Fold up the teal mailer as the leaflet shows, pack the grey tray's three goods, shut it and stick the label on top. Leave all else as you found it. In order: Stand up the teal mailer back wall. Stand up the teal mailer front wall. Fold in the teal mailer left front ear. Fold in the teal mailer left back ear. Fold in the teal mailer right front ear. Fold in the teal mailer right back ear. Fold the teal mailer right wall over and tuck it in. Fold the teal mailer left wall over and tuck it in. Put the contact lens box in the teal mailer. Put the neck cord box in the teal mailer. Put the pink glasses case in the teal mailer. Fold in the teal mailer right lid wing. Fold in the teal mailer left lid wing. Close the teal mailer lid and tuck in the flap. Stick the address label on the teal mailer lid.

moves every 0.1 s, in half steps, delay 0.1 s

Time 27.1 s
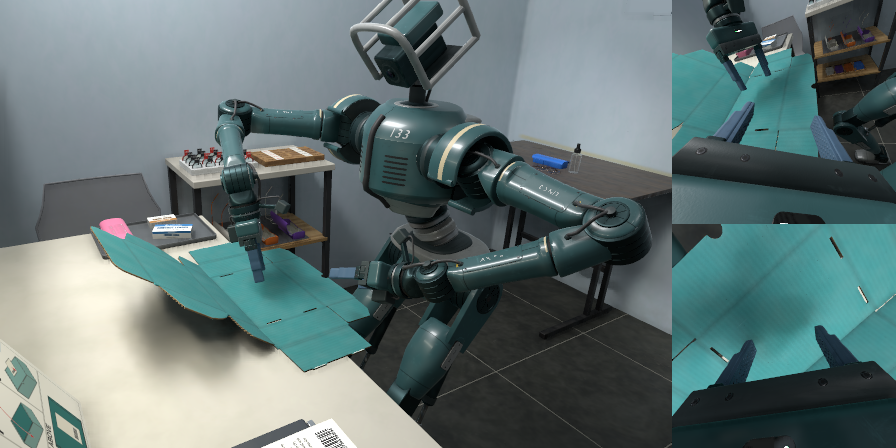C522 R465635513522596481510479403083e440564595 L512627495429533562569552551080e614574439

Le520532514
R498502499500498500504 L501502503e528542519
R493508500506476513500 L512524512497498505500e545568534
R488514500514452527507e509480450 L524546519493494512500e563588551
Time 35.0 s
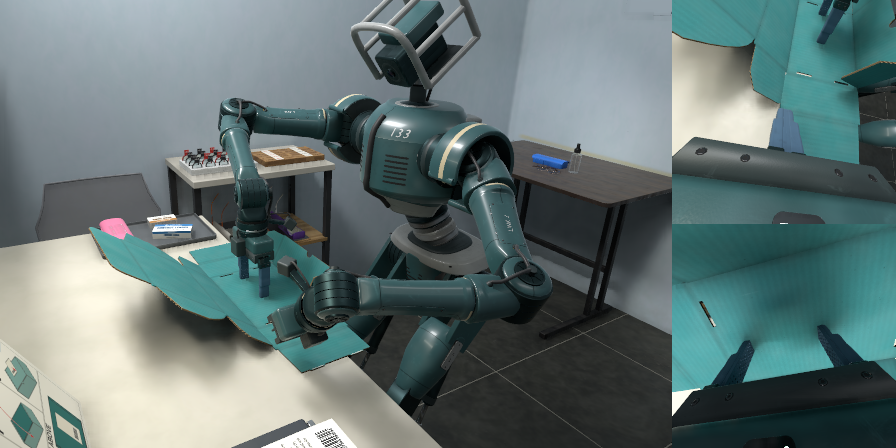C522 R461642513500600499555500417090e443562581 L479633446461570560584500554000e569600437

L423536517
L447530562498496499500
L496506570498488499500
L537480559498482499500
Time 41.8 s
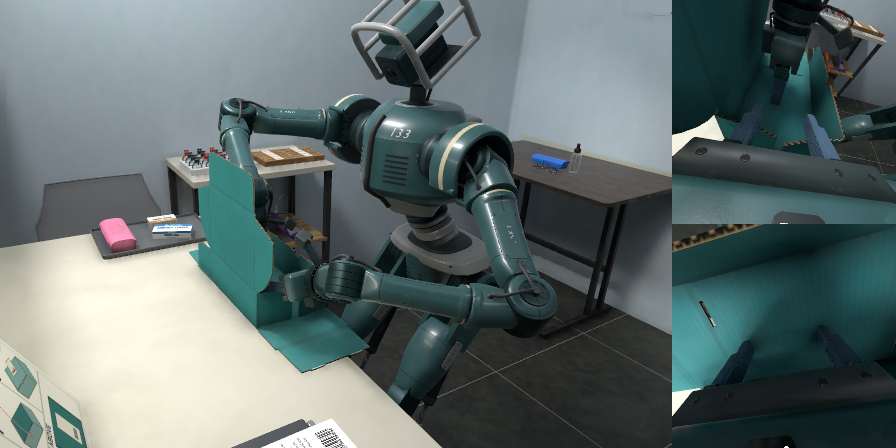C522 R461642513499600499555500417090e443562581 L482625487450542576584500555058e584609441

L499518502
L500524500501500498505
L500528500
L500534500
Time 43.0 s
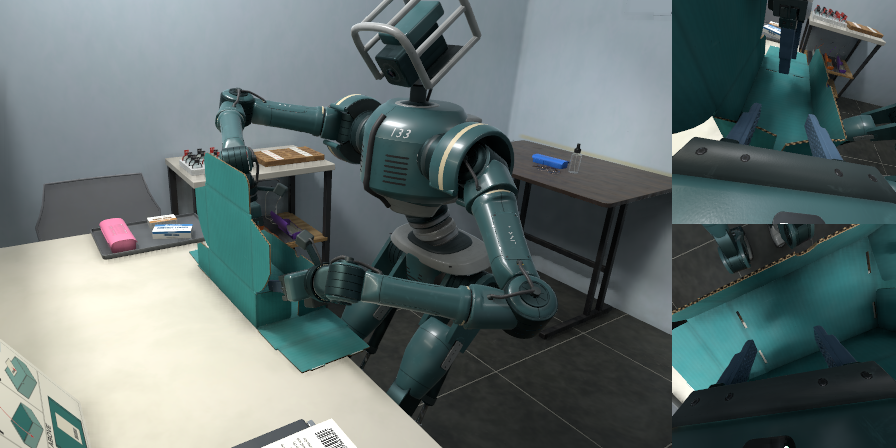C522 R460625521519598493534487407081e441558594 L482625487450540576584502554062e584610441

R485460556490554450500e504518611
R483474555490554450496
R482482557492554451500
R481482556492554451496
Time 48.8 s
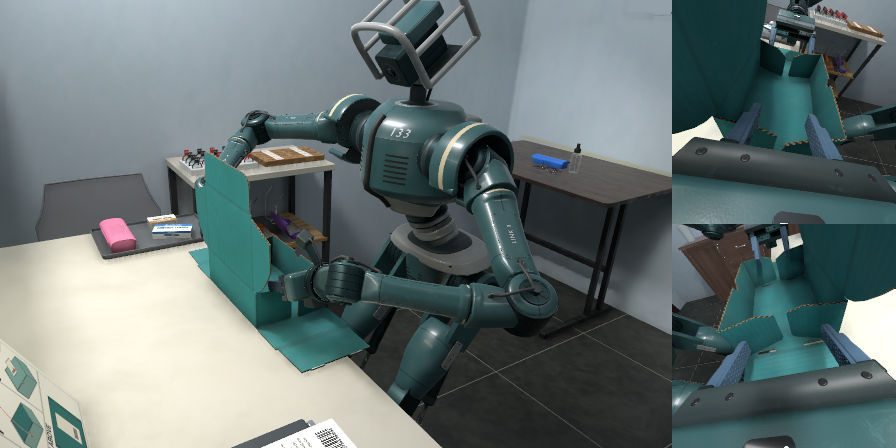C522 R448630540549542424416500446100e450578644 L481625487450540576584502555062e584609441

R513498592501504498500
R530500590500508500500
R547508586497508501500
R555518579497508501500
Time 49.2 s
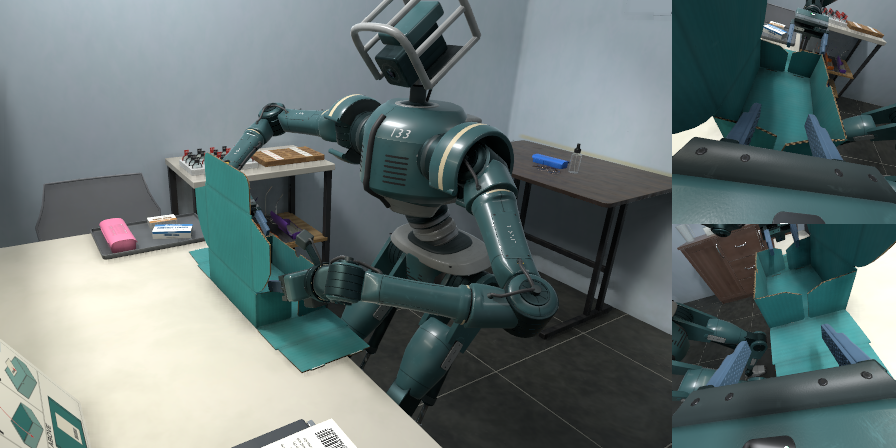C522 R453630557545542421413499450100e459576657 L481625487450540576584502555062e584609441

R559526572497508501500
R560534568497508501500
R547554554497506501500
R531574535
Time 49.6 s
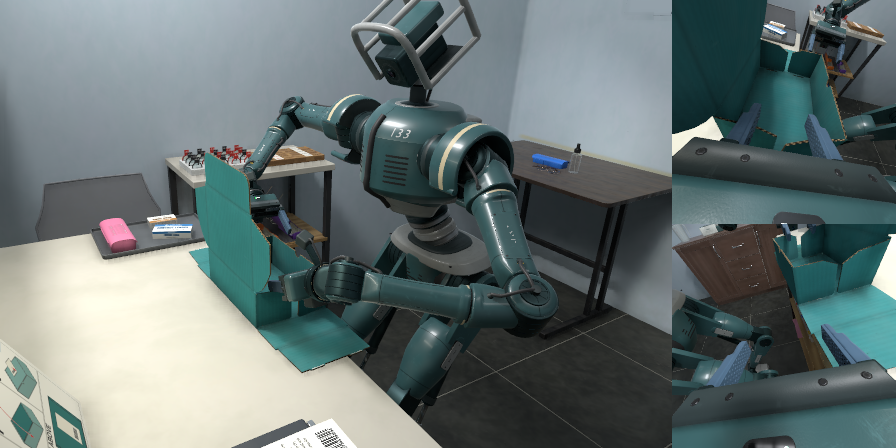C522 R465636573540541418411497455100e474572670 L481625487450540576584502555062e584609441

R514576515
R503564502
R490548489
R478536482
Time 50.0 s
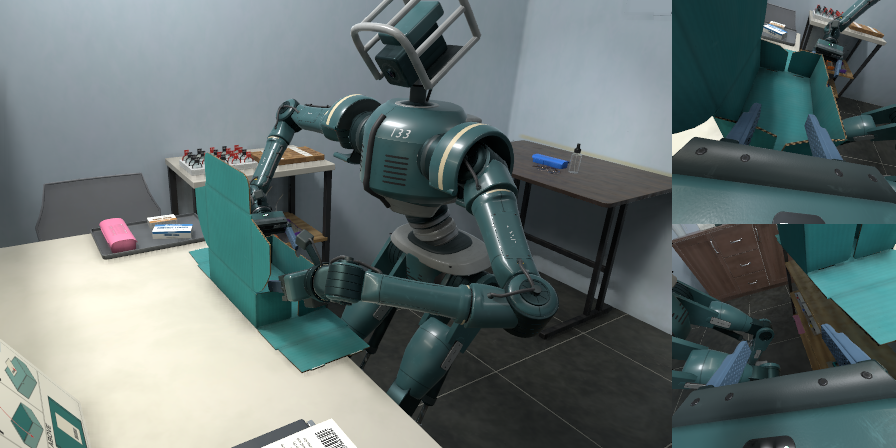C522 R468650576539540417410496456100e472574668 L481625487450540576584502555062e584609441

R466522475
R458508473
R470502480
hold
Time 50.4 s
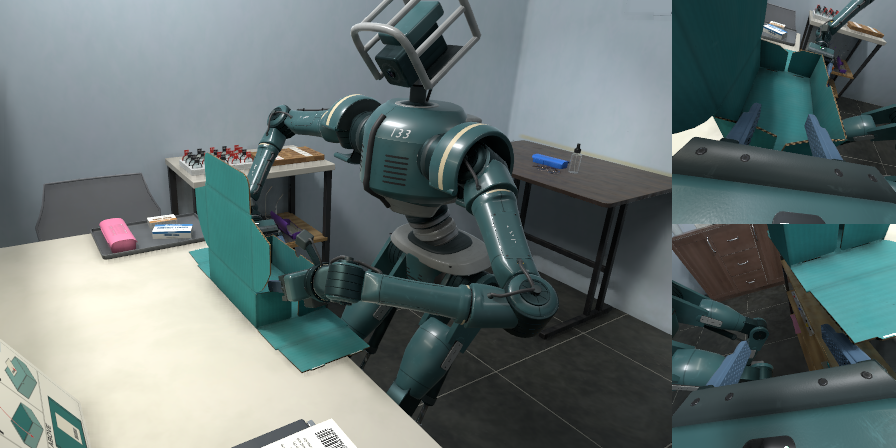C522 R461654571539540417410497456100e465578663 L481625487450540576584502555062e584609441

hold
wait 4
R500500500
hold
hold
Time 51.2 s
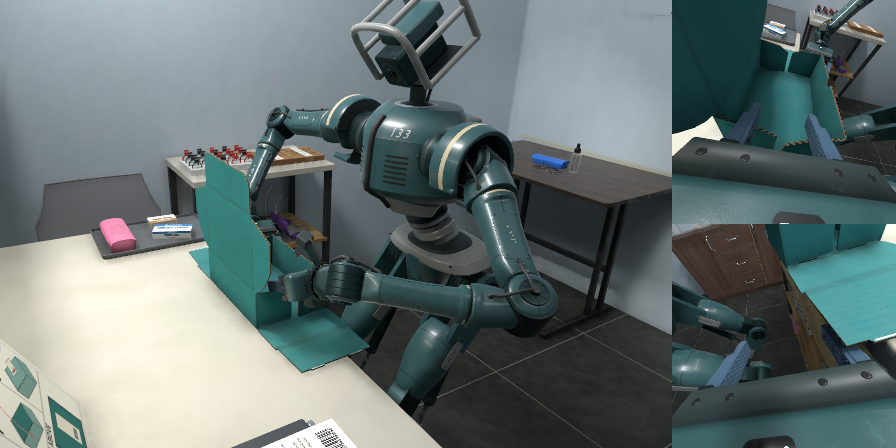C522 R461654571539540417410496456100e465579662 L481625487450540576584502555062e584609441

hold
R499468497
R497438498498498503490
R488436497495488520500
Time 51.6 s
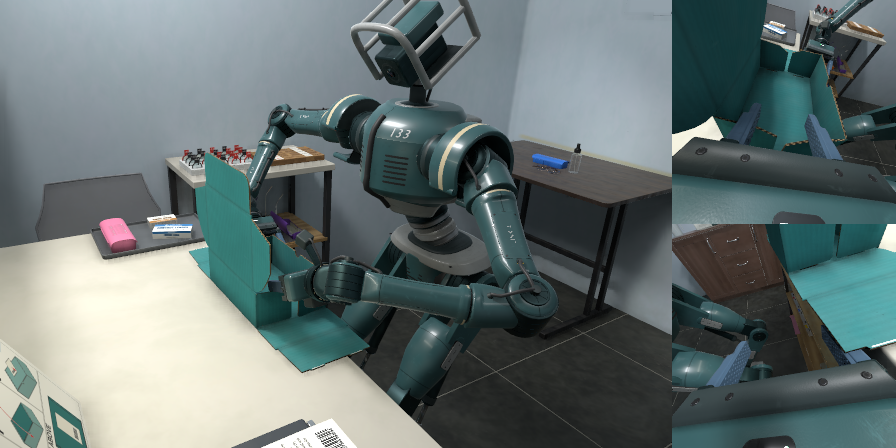C522 R461647571539540417411495455099e468576665 L482625487450541576584502555062e584609441

R480450495490476536477
R477458488491470546500
R476462481493472551479
R476462474493474554500
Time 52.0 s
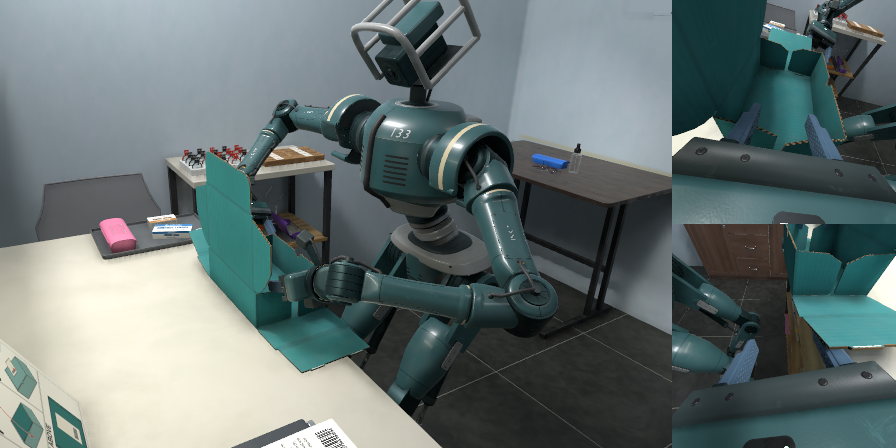C522 R457638570541547422424470443072e469574666 L482625487450541576584502554062e584609441

R477460468497476556481
R478462463501476557500
R481464461507476555485
R483466462509476555500e477490484
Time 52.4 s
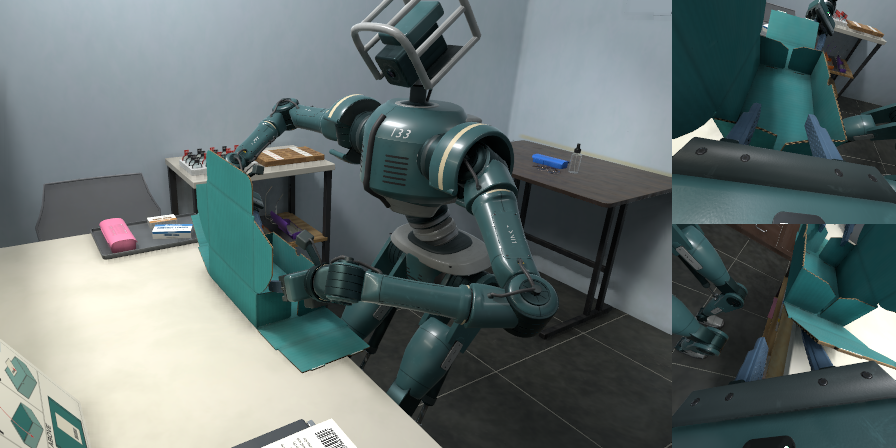C522 R453629562531563429458442430039e468573665 L482625487450541576584502554062e584609441

R484466460511476556486e473488479
R487466460515474553500e465484470 Le502506504
R491466457516472551488
R494464452520472549500
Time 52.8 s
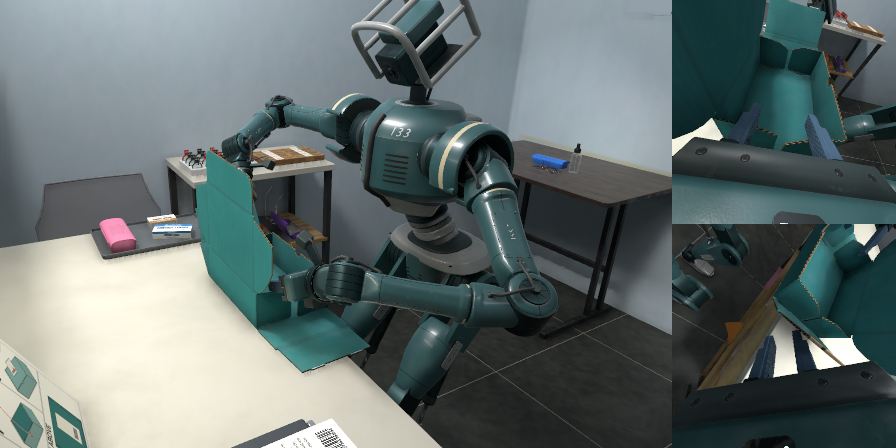C522 R451621554516579440496440420016e461570659 L482625487450541576584502554062e584609441

R499464451525472548492
R501464447528472547500
R501466447526472546494e444454406
R502472443527470541500e450448393
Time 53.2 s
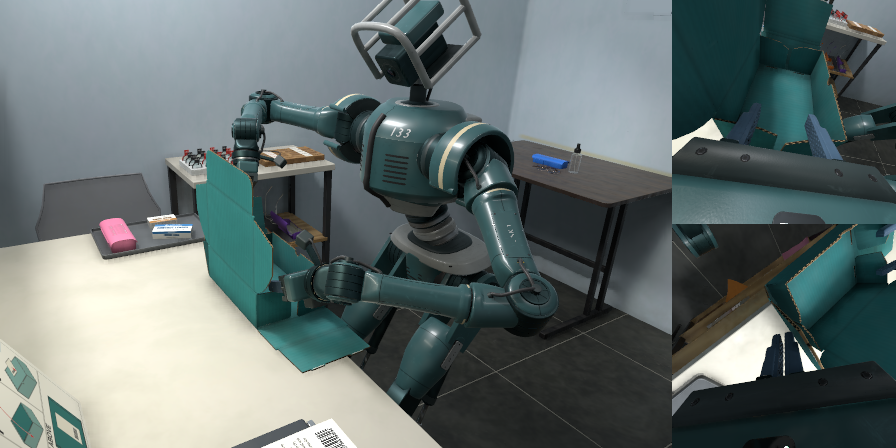C522 R452613544496590457532460414000e449562642 L482625487450541576584502554062e584609441

R506482439529470538500
R506494436528474535500
R506502436524478530500
R504520435517490522500
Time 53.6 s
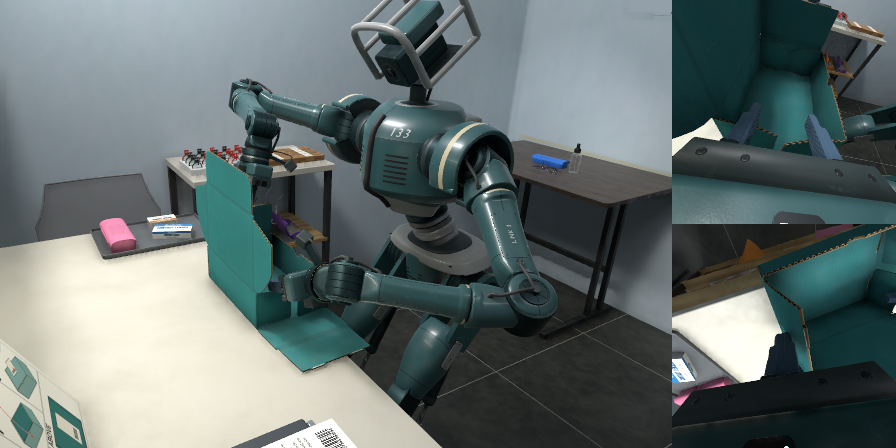C522 R454611531479594473555489417000e442553617 L481625487450541576584502555063e584609441

R500538433511500516500 L502532501499500495500
R497554442509504512500
R493564454509506512500
R489574472511508513500
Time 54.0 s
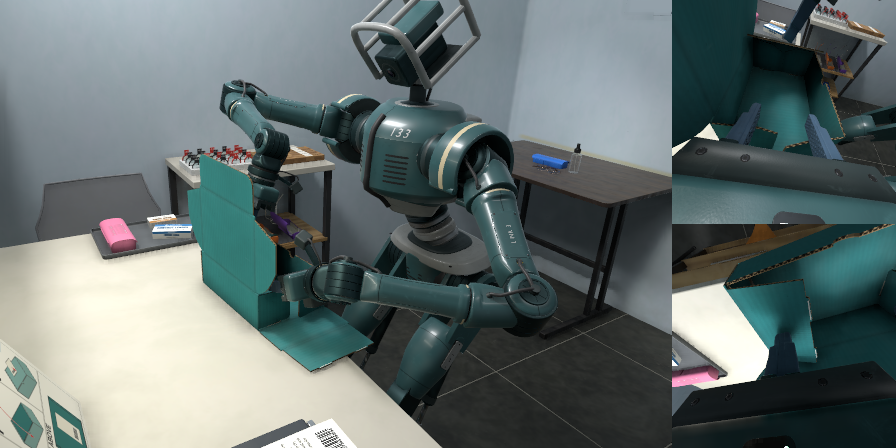C522 R454620520468593481554502416000e441554597 L481625487450541576584501555063e584609441

R486580489514508515500e505524438
R486580503516510516500
R489578507515510514500
R493564508511506509500
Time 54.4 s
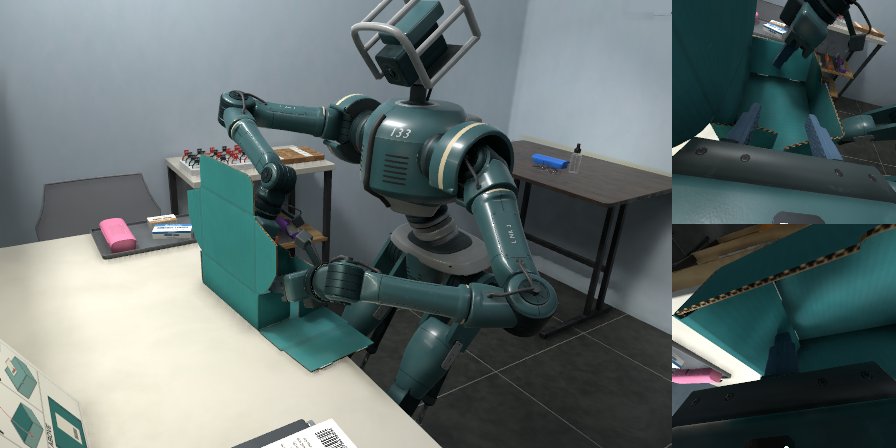C522 R452634519457590492548515414000e442558587 L481625487450541576584501555063e584609441

R494544506
R496532502
R496528502499500497511
R493524508
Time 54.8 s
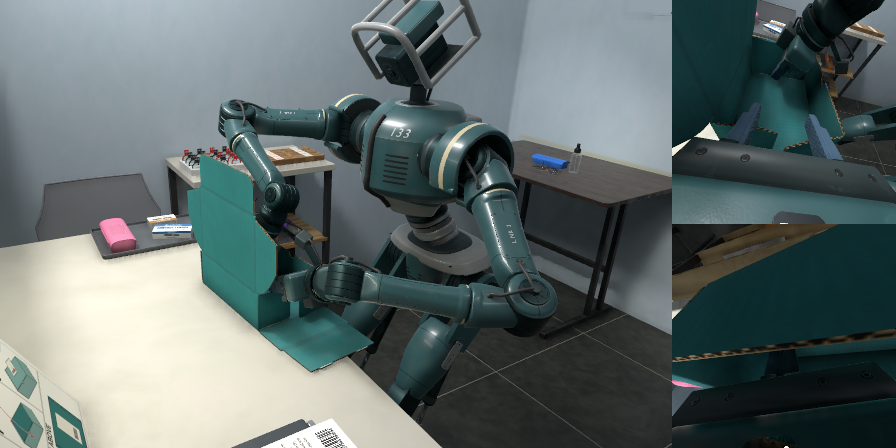C522 R451641519454589495546519413000e442563583 L481625487450541576584501555063e584609441

R493522512502500497521
R492522514
R489524519504502498520
R487524522
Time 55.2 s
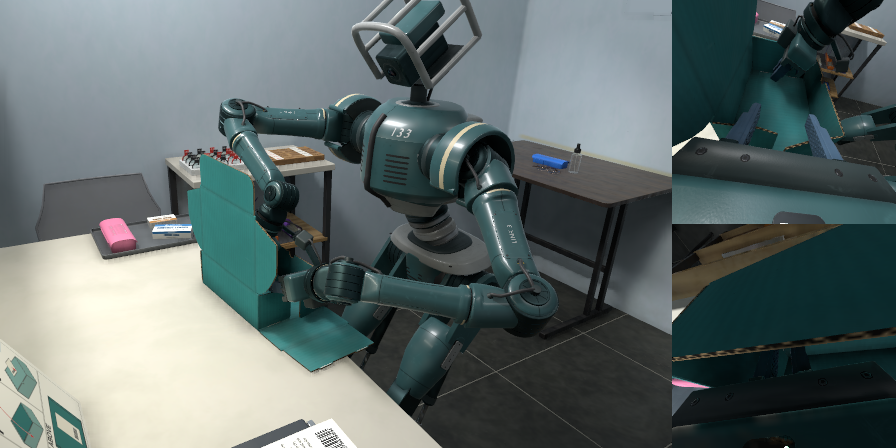C522 R451640520454589493547518414019e442563584 L481625487450541576584501555063e584609441

R485526526504504498519
R484524527505504496500
R483526525
R483524525
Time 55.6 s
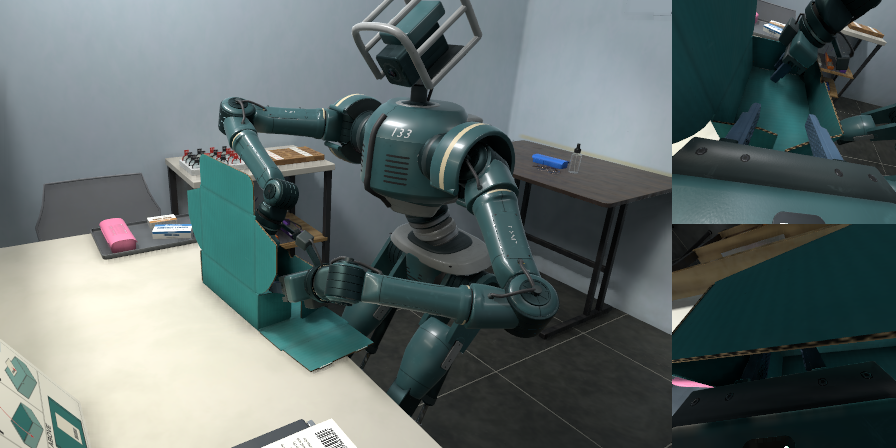C522 R450640521454589492548517414038e441562586 L482625487450541576584501555064e584609441

hold
hold
R486524520
hold
hold
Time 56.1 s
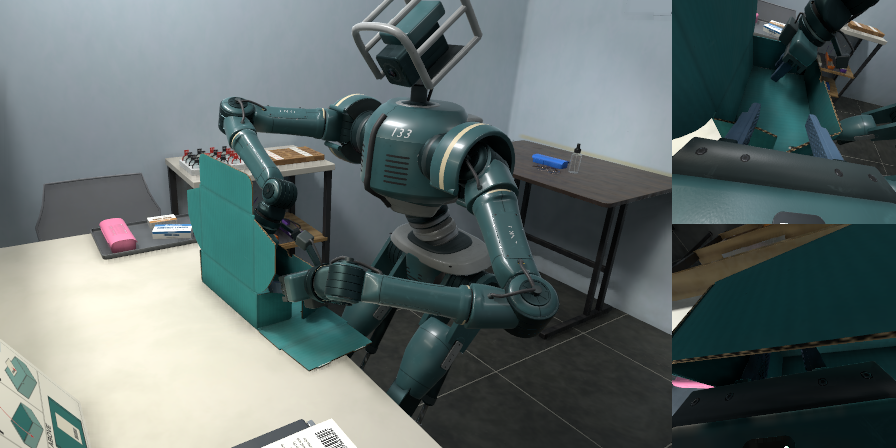C522 R450640522455589492548517414038e441562587 L482625487449541576584502555064e584609441

R483520520503504502491
R480516523500504507476
R477512523500504512500 L502530501
R479506520498504511474
R481502512495502509500
